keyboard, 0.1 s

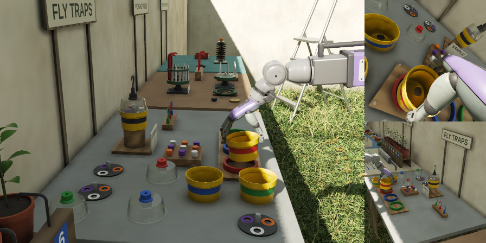R 189 416 1109, 13 99 -3, -97 13 21, 93, tips 15 -10 122, 21 105 117, 4 103 123, -12 101 120, -29 98 100. Base. Camera 521, 0 30 95, 100 0 0

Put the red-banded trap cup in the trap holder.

> a2 f3 x9
